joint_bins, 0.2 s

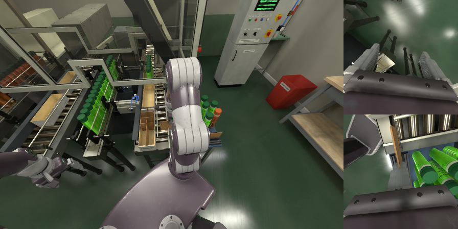R joints 37 3 34 115 4 28 89, 298 -356 281, 2 3 -100, 78 -63 0, 2. L joints 4 16 18 109 0 37 -4, 411 213 309, 0 0 -100, 0 100 0, 94. Torso joints 843. Base. Head -45 52. Camera -5 -54 907, 44 -43 -79, -71 -71 0

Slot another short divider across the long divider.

98 138 124 117 126 132 160 0 128 128 128 128 128 128 128 255 128 128 128 128 128 128
